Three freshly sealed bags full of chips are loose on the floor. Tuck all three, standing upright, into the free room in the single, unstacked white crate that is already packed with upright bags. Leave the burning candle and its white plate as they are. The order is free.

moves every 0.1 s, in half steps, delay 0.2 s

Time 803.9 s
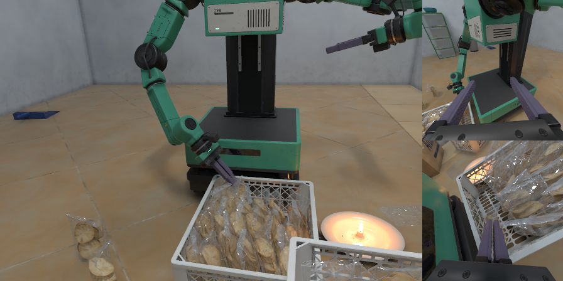C521 R514621474563575479435536433003e447527529 L588521493425529560561496579080e637488529

hold
hold
hold
hold
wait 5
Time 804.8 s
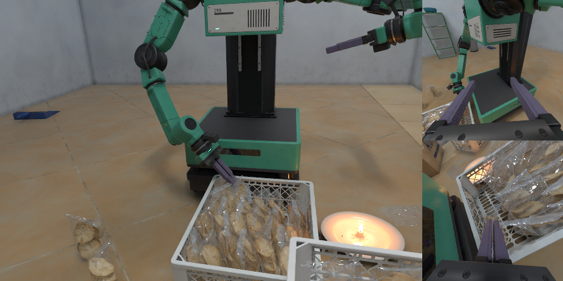C521 R514621474563575479435536433003e447527529 L588521493425529560561496579080e637488529

hold
hold
hold
hold
hold
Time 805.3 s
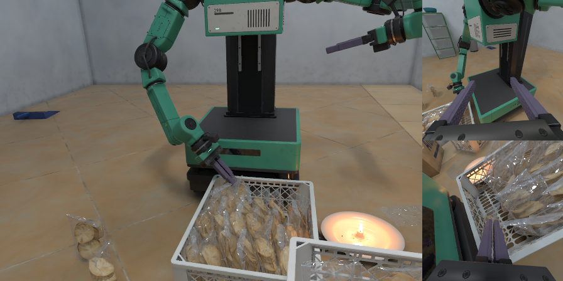C521 R514621474563575479435536433003e447527529 L588521493425529560561496579080e637488529

hold
hold
hold
hold
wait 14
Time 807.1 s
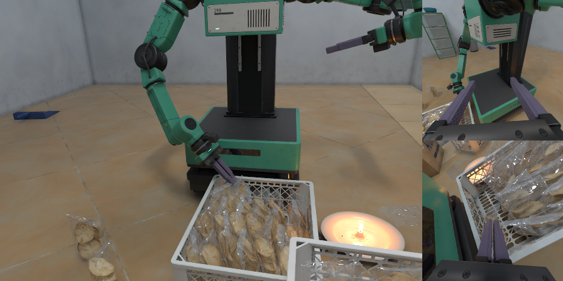C521 R514621474563575479435536433003e447527529 L588521493425529560561496579080e637488529

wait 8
R500500500500500500533
hold
hold
hold
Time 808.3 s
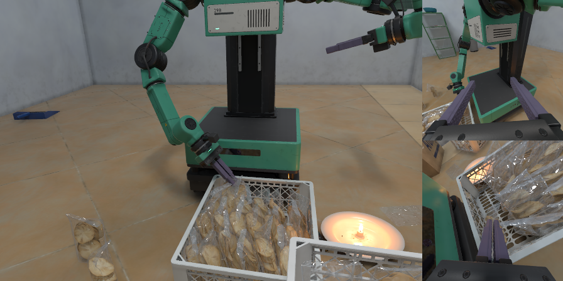C521 R514621474563575479435536433010e447527529 L588521493425529560561496579080e637488529

hold
R498480502
R496452504498500500503
R490424504498502500500
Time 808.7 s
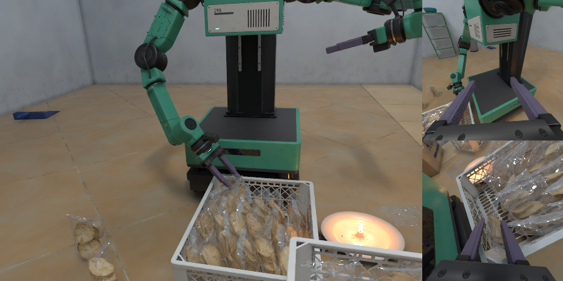C521 R515621474563575479435536433036e447527529 L588521493425529560561496579080e637488529

R484404499500506500513
R472410487500516500500
R457432471498528502513
R457454467498530502500
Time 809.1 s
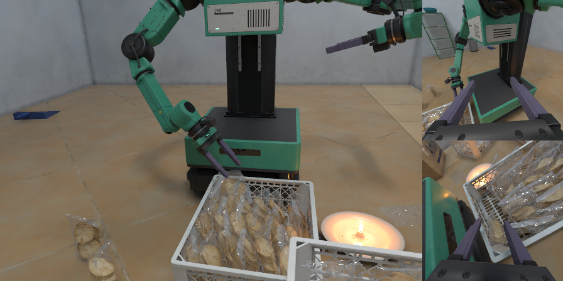C521 R512607474562575476433535434052e435516528 L588521493425529560561496579080e637488529

R467470473498524502500
R475476479500520502500
R473476481500520502511e489464482
R463472473500524504500e487492524
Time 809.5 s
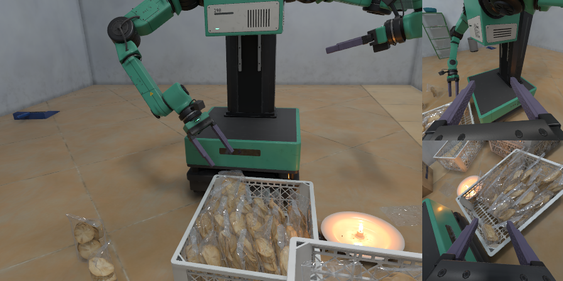C521 R505596468555575465422533447065e428505524 L588521493425529560561496579080e637488529

R449468464500534506505e487504546
R441464458498538506500
R439462458498538508500
R441464460500538508500
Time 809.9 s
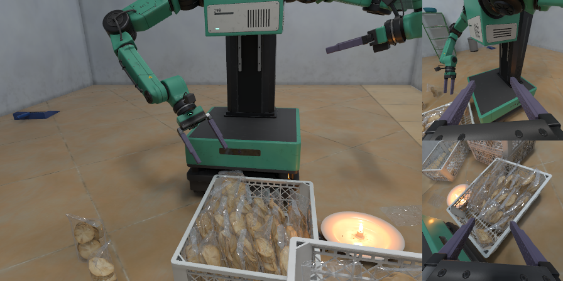C521 R497591463547576455413530461080e425501527 L588522493425529560561496579080e637488529

R441462460500538506500
R441462462500538506500
R441462462500538506500
R443462464502538506500
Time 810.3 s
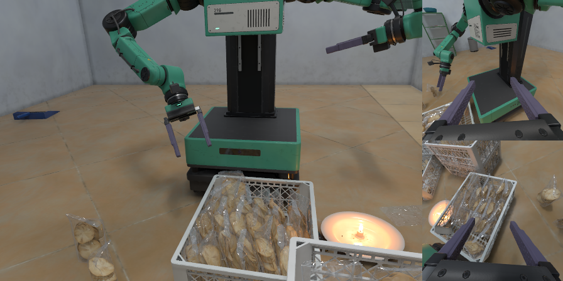C521 R483582453526578443404525491080e423500532 L588521493425529560561496579080e637488529

R443462466502538506500
R443462470502538506500
R439462474502538506500
R437462478502538508500
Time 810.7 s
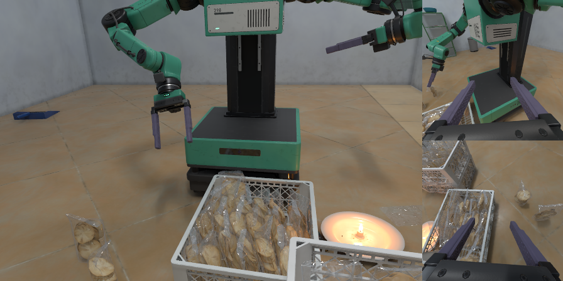C521 R472575446508579439404522515080e423499532 L588521493425529560561496579080e637488529

R437462480504538506500e501492480
R439462480504538506500e501490478
R439462480504536506500
R439462482504536506500
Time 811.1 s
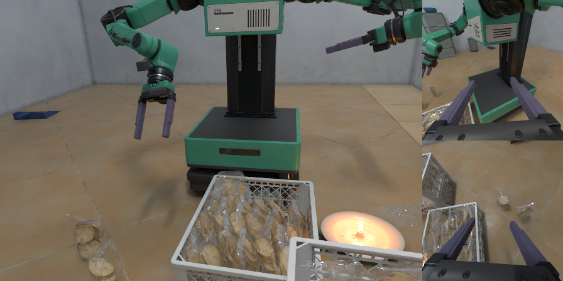C521 R457566440485580442413516546080e423498529 L588521493425529560561496579080e637488529

R439462482504538504500
R439462482504538504500
R438462484506538504500
R438462484506538504500
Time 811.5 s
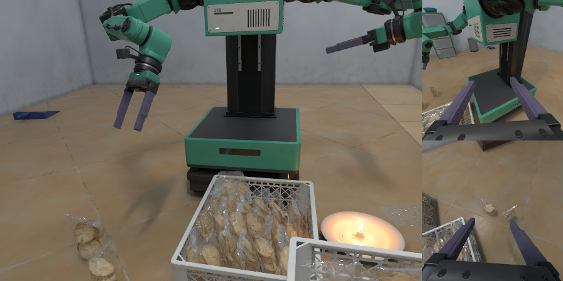C521 R443557435467581451428512569080e424497524 L588521493425529560561496579080e637488529

R440462484506536504500
R440460484506536504500
R441460482504538502500
R440462484504538502500
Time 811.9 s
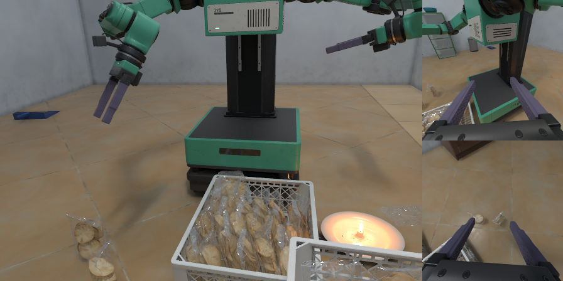C521 R432550432454582464447507585080e427496517 L588521493425529560561496579080e637488529

R444462484506536502500
R452466486506530502500e521468455
R462474491504524502500e517466465
R478482495500514502500e509478482
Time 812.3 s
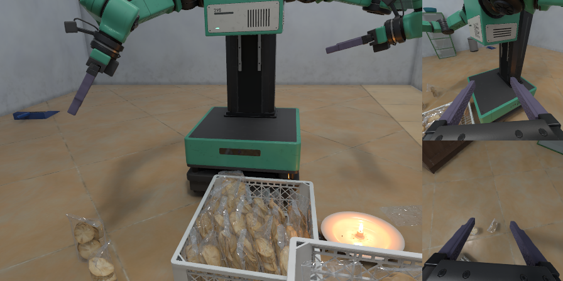C521 R417541428445582485476502597080e431493507 L588521493425529560561496579080e637488529

R492492500
hold
hold
R500500500
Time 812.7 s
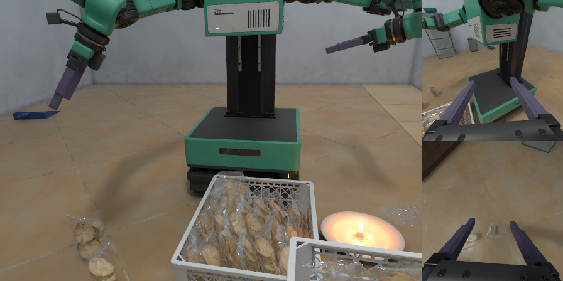C521 R412538426443582493488500599080e434488502 L588521493425529560561496579080e637488529

R500504500 L500502502
R500510502e502512498 L500510502e500510500
R500520502e502522498 L500520500e500522500
R500528500e502530498 L500528500e500530500
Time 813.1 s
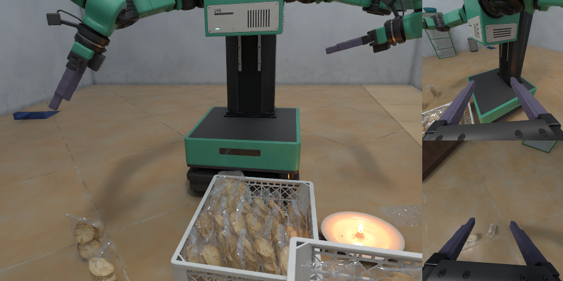C521 R412539426443582492487500599080e434488502 L588522493425529560561496579080e637488530

R500536500e502534498 L500536500e502532498
R500542502e502540498 L500544502e502536498
R500544502e502542498 L500546502e500538498
R500536500e502536498 L500536502e500536500
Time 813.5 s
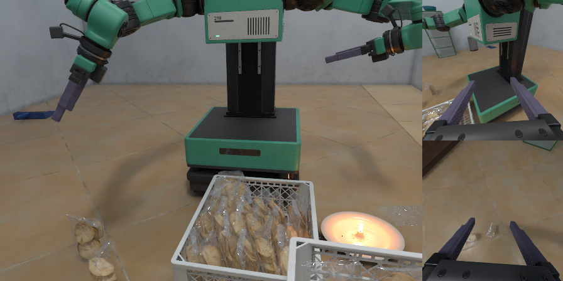C521 R412545426443582492487500599080e434494502 L588528493425529560561496579080e637494529

R500534500e500534498 L500532500e500534500
R500536502e500536498 L498536500e500536500
R500534502e500536498 L498536500e500536500
R500532500e500536498 L500534502e500534500
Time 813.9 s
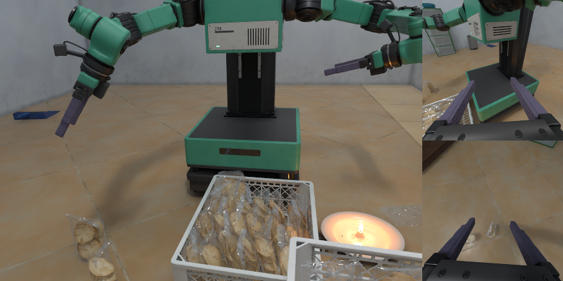C521 R412555426443582492487500599080e434502502 L588538493425529560561496579080e637502529

R500534500e500538498 L500532502e500536502
R500538502e502540498 L500536502e500540500
R500534502e500536498 L500536500e500536500
R500532500e500536498 L500534500e500536500
